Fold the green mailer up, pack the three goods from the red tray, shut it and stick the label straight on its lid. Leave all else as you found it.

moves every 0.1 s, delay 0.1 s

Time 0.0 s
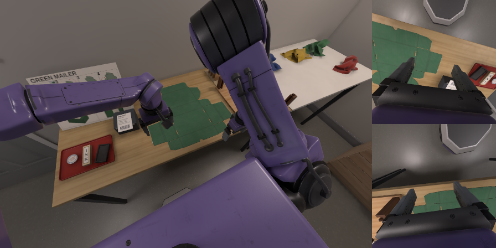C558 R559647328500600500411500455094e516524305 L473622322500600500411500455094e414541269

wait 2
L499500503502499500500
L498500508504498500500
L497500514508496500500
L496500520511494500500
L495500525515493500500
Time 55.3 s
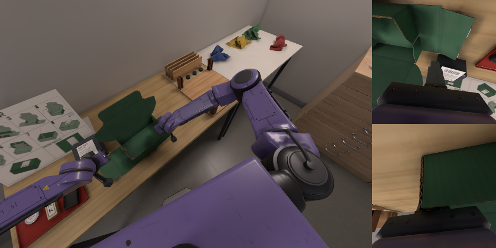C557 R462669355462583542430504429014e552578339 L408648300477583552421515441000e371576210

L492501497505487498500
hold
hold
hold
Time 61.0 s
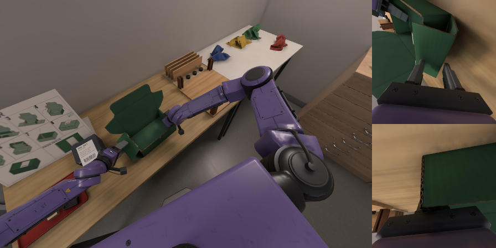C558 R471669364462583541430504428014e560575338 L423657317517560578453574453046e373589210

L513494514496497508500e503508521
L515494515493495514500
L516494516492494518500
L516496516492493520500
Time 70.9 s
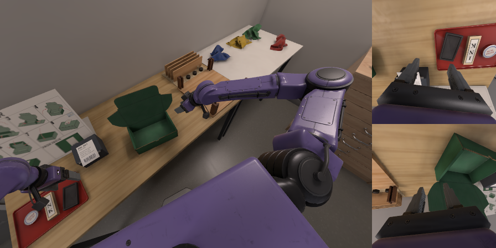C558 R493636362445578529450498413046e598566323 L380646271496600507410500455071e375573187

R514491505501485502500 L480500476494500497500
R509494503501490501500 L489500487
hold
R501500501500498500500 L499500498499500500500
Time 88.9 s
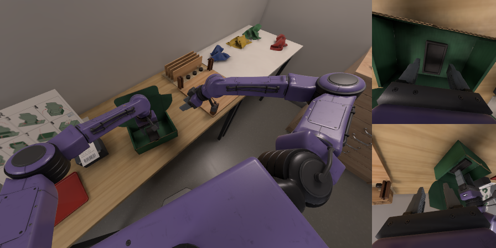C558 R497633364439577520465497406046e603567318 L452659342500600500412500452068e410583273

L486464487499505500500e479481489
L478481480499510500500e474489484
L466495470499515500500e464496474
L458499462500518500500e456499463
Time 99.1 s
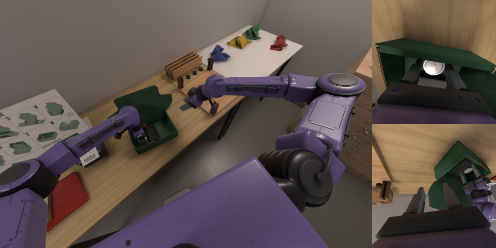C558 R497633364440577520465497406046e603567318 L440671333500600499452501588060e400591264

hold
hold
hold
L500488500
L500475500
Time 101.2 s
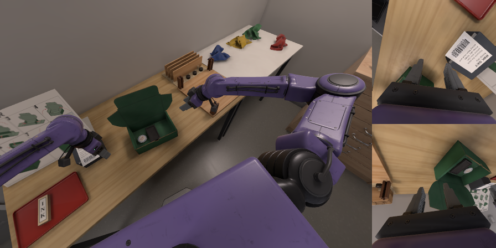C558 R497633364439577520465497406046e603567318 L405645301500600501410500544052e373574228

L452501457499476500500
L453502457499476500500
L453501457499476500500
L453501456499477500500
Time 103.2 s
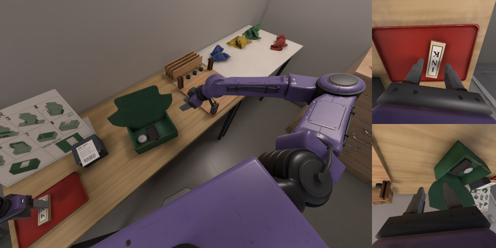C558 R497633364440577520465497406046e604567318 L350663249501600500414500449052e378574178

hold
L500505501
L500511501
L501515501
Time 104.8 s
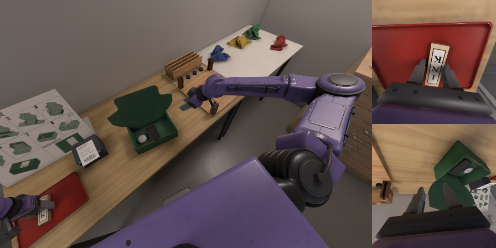C558 R497633364440577520465497406046e604567318 L350671250500600500414500450037e377575182

L501500500500500500495
hold
L500500500500500500495
hold
L500499500
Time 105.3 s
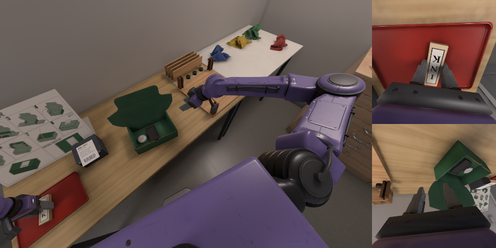C558 R497633364439577520465497406046e603567318 L350671250500600500414500450035e377575182

L500492500
L500482500
L500468500
L501458500
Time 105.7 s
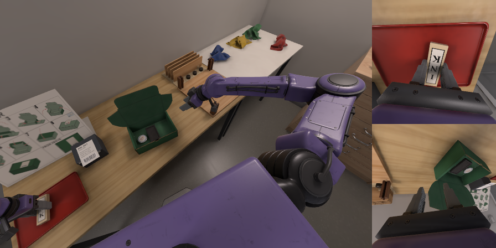C558 R497633364440577520465497406046e604567318 L350668250500600500414500449035e377574181

L500452500
L500452500e505495488
L500459500e504496490
L500468500e502496495
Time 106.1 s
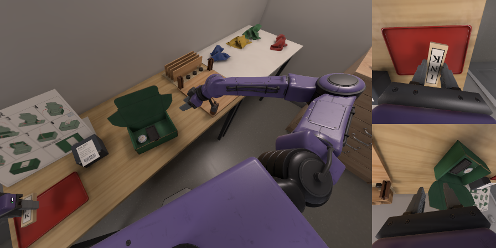C558 R497633364439577520465497406046e603567318 L350652250500600500414500450035e380574175

L500482500
hold
L500498500
hold
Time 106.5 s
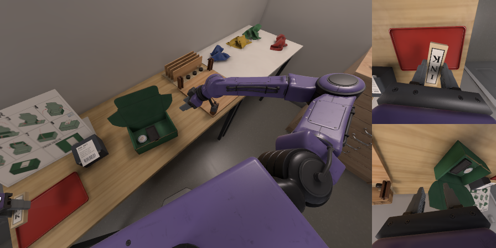C558 R497633364439577520465497406046e603567318 L350645250500600500414500450035e380572174

hold
L505499504
L511499509
L518500515
L523500519
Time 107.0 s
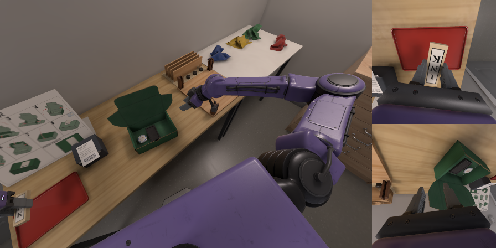C558 R497633364440577520465497406046e604567318 L352645252500600500414500449035e380572175

L532500527500501500500
L541499534
L549499540
L552500543
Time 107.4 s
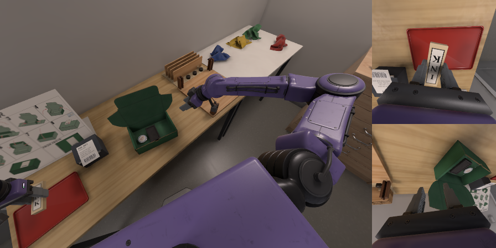C558 R497633364440577520465498406046e604567318 L363645261500600500413500450035e378573180

L553500544
L553500544
L553499544e491502549
L554499543e493503552
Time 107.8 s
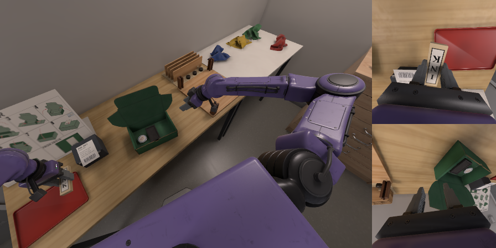C558 R497633364440577520465497406046e603567318 L382645276500600499413500450035e373572193

L554499544e496504554
L554499544501501500500
L553499544
L553500544e509500561
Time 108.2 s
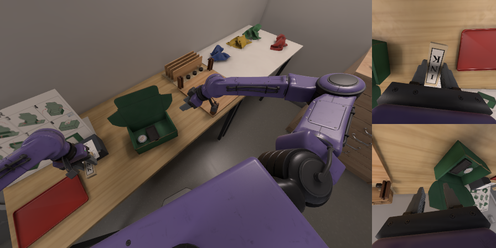C558 R497633364440577520465498406046e604567318 L400645292500600499413500451035e371573213

L553499544e514502561
L553499544e518502559
L553499544e523501558
L553500544e528501557
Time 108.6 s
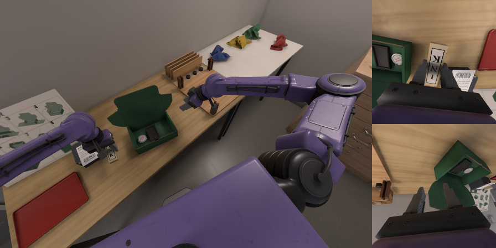C558 R497633364440577520465498406046e604567318 L419645307500600499413499451035e375573234

L553500544501501499500e532501554
L553500544e538502554
Re500499500 L553499544e541503549
L552499544e545504546
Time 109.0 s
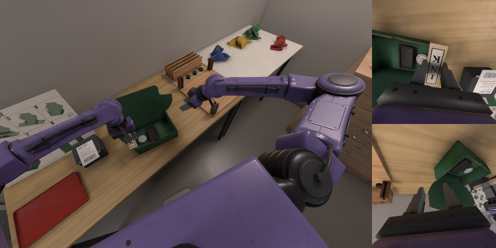C558 R497633364440577520465497406046e603567318 L437645322500600499413500451035e386573254

L552498544e550504544
Re500499500 L552500544e555506541
L552504544e560509537
L549510542501501500500e563512531
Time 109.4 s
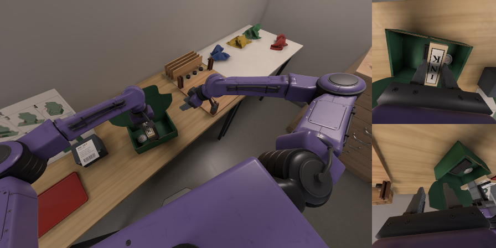C558 R497633364440577520465497406046e604567318 L455645337500600499413500451035e403575270

L538529533e556521521
L525545522e545528512
L512553511e530530504
L503550505e520527500
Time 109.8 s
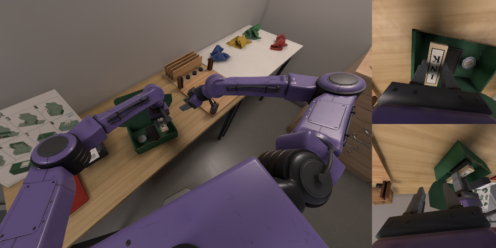C558 R497633364439577520465497406046e603566318 L468656348500600499412500452035e423582279

L499542502
L497534500501500500510
L498522500
hold
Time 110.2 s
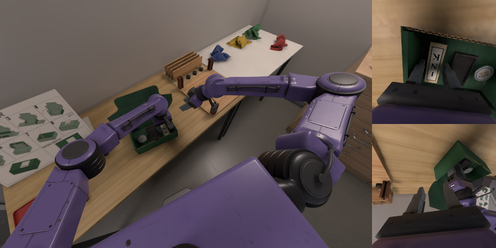C558 R497633364440577520465497406046e603566318 L469670349500600499412500452045e430590279

hold
hold
hold
hold
R499499502500498500500 L499489500
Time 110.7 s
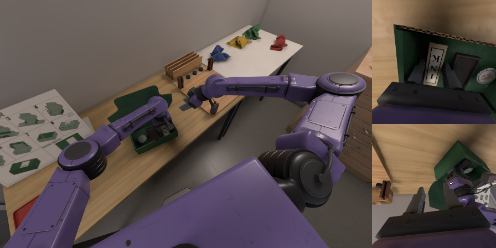C558 R497633364439577520465497406046e603566318 L469671349500600500412500452045e431591278

R497498504500495500500 L499477500
R496497506500493501500 L499459500e486480503
R495496507500492501500 L500449499e484475502
R495496507501492501500 L498443499e483472501
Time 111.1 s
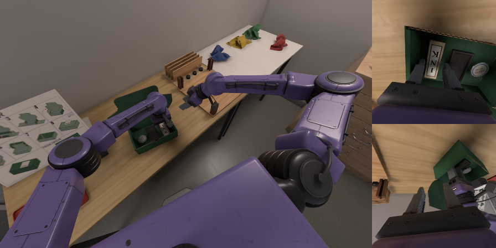C558 R497632365438577517471497404046e602566319 L469662349500600500412500452045e428587279

R495495507501491501500 L495446497e483473499
R495495507501491501500 L488459494501503500500e476480494
R494496507500491501500 L480474490504507499500
R494496507500492501500 L468485484507512499500
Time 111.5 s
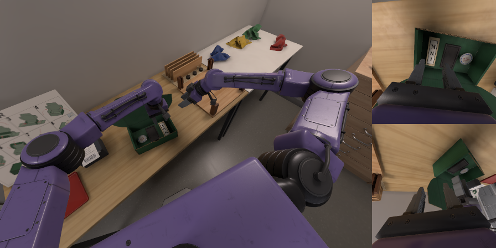C558 R495631368436576511481498402046e600566321 L466646348500600502411501454045e421579278

R494496508500492501500 L458489478509515498500e441495471
R495495507501492501500 L450489473510517498500e436499461
R495495507501491501500 L447489471511519498500e436504451
R495495507501491501500 L445488471511519498500e441505445
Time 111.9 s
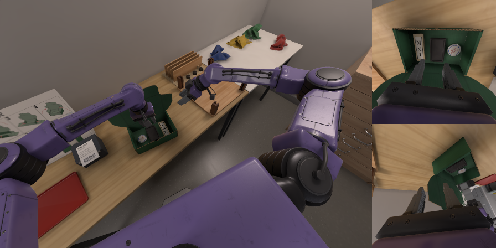C558 R493629370434575504491498400046e597566323 L452641340504599513405507471045e403575269

R495496507500491501500 L445489471511519498500e447506440
R496496508500492501500 L445490471512519498500
R495496507500492501500 L446490471512519498500
R495495507501492501500 L448490473512519498500
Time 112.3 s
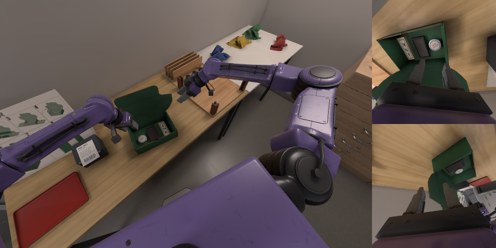C558 R491628373433574497502498400046e594567326 L433637330511596526401512495045e383578249

R495496507501491501500 L452489476511519498500e477506440
R496496508501491501500 L460490484511519499500e485507451
R496496508500491501500 L467490492511519498500e490505460
R496497507500492501500 L474491500512519498500
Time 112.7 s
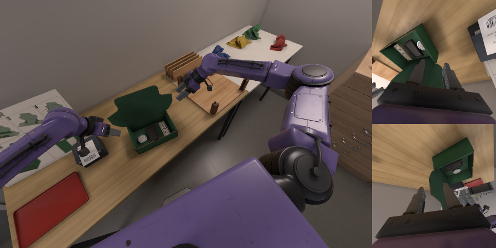C558 R490627376433574491513499401046e590567328 L418633323520591536403513519045e374579228

R496498505500492501500 L478490506512519498500
R496498504501492501500 L484490511512519498500
R496499503501492501500 L487490514512519498500
R495501502 L490490516512520498500
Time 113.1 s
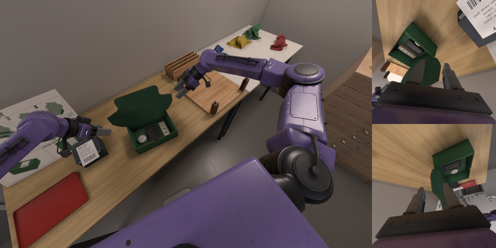C558 R488626377433573484523500403046e586568330 L410630325531585542410511543045e372580220

R494503502 L492491517513520498500
R493506500 L493491517513519498500
R492508498 L495493516512518498500
R491510496 L498497515510515499500e504511511
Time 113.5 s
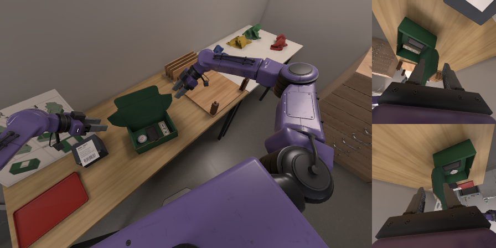C558 R486627378434573482526500403046e583568332 L407627331544577546423505564045e373582222

R491511496 L503503514507511499500e505512513
R493510496 L509512513504506499500
R495508497 L514517512
R497504498 L512514508
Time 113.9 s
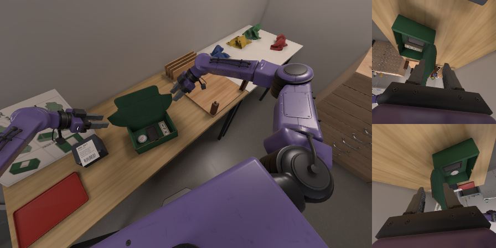C558 R483631376434573482526500403046e581569333 L409628335551573546432501573045e375586226

L507508503
R499500499 L502502500
hold
hold
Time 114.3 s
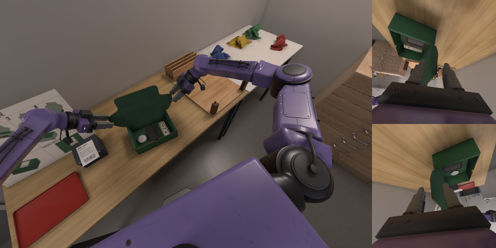C558 R483631376434573483526500403046e581570333 L411631337551573546432501573045e375587228

R494507496 L506507503
R488515493499500499500 L512514507
R484521490 L517521509499501500500
R484521491499500499460 L516521510499500500460
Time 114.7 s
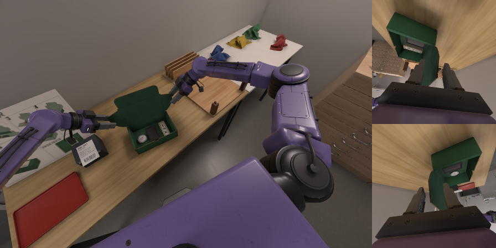C558 R480634375434573482526499403046e579570333 L413634338551573546432501573045e376588230

R489514493500500500460 L511515505499500500460
R496507495500500500460 L507507501500500500470
hold
R501500498500502500500 L502503498500499500500
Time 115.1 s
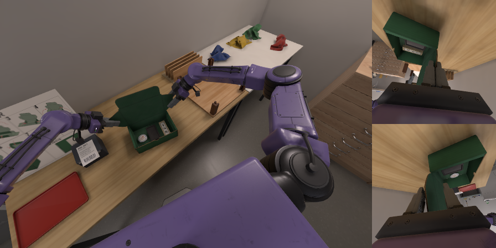C558 R477639372434573482526499403041e576572334 L417638340551573545432501574006e377590233

R501501497501508501474 L503503497501492501500e497501490
R502502494503516502500 L505504494503484502500
R503502491504522503500 L507505492505479502500
R503503490504524503500e521487491 L508505492505477502500e494498479
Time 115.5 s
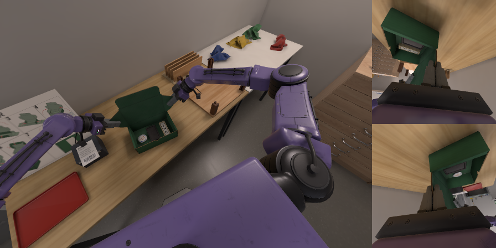C558 R477639371432573492515503401006e579571333 L418638339544573553424498565006e376590230

R502504491503524503500e513480493 L508506493505477501500
R501504492502523503500 L507506493504477501500
R501504493501519503500e488461500 L506506495504481501500
R500505491500514502500e492475500 L505505497503485500500
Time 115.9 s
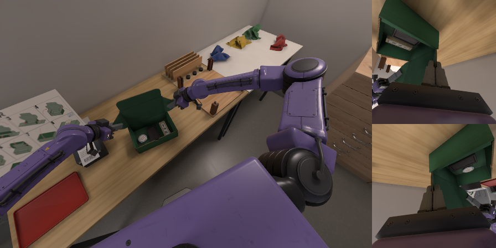C558 R477640368429568517485509401006e585564331 L420639337526569568409493542006e374589224

R499505492499511502500e504506499 L504505498502488500500
R499504493499511501500 L504505498502489500500
R499505492499514503500 L505506498503486501500
R499506491500518504500 L506506497504482500500
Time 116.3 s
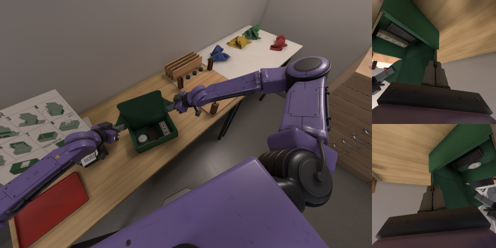C558 R478640366430565529471510405006e586563330 L422640335515566574404491527006e375592222

R498506490501521505500 L507506497505479500500
R498506490501522506500 L507506498506477499500
R497506491500522506500 L507506499506477499500
R497506491500522506500 L507506499506476498500e518532512
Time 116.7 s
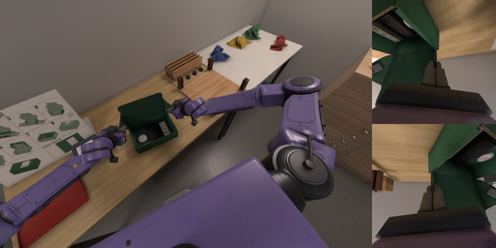C558 R477641364435559549447511416006e591576328 L425641334496560580400491502006e378599222

R496506491499522507500 L507505500506477498500e521534513
R496506491500522507500 L507505500507477497500
R495506491500522508500 L507505500508477497500
R495506492500522508500 L507505500508476497500e525525520
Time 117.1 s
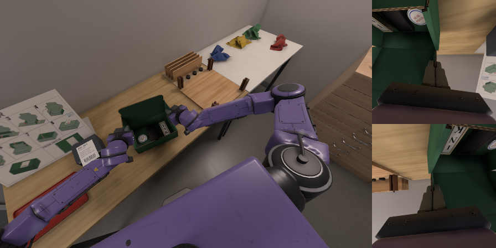C558 R477641361446552567425507434006e586584329 L427641334475553581404494474006e384609226

R494506493499521509500 L506505501508477497500e523517524
R494506493499521509500 L506505501508477497500e521510527
R496508493502515509500 L505506500510484499500e513502523
R497510492507507508500e478501507 L504508498512491503500e499483525
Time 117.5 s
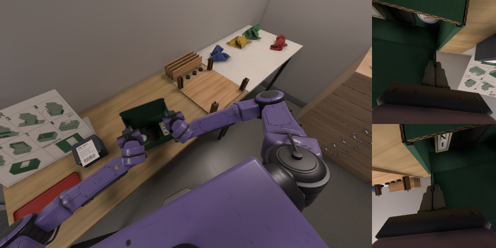C558 R475642359461544581410498457006e577594330 L430643334455546576414502448006e392617234

R499512492510500507500e471472517 L502509496513499506500e489467528
R501512493511497505500e463456522 L501509495512502508500e487460530
R502511495510495504500e462458518 L500508496510504507500e492463528
R503510497509495503500e464467512 L499507497509504507500e497468526
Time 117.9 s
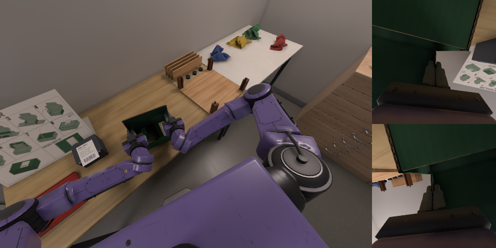C558 R476645357460528587409496459006e567590334 L431645332450530581416504446006e391609242

R502509498507495502515e469477507 L499506498507504506500e501474522
R501508498504497501500e479486504 L499504499504502504500e502483515
L499502500502501502500
R500501500500499500500
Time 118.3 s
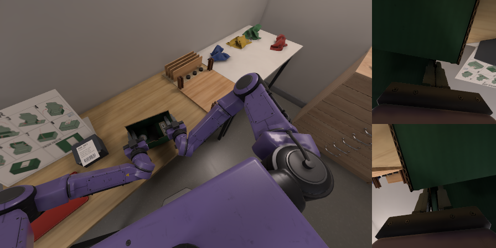C558 R476647356455519587411497455021e557582337 L431647331451520585413502450006e391600250

R501499499499499499500
R505498492494498495500
R510497484488498491500
R513496479483498489500
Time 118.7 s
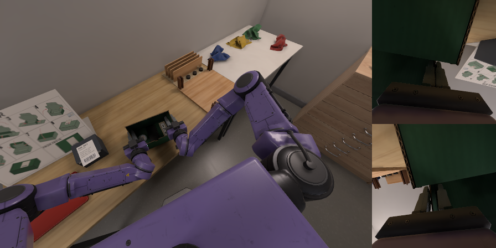C558 R477647354455523586411498454021e557580337 L431647331451519585413502450006e391599251

R514496477481498489500
R513494478480499489500
R513492480481499488500
R514487487484497486500
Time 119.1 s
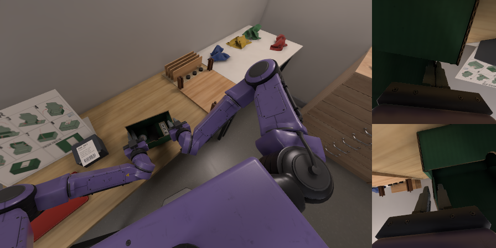C558 R482645346457547577412499452021e562570338 L431647331451519585413503450006e391600251

R516482495488493484500
R517477502492490482500
R517474505493489482500
R516472506494489482500
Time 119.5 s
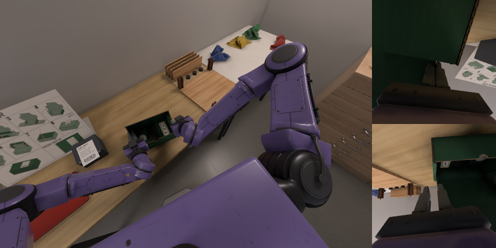C558 R488639344462565566417509444021e571557335 L431647331451519585413503450006e391599251

R513471506494488482538
R507472506496486483500
R502475505498484484500
R497476504499483485500
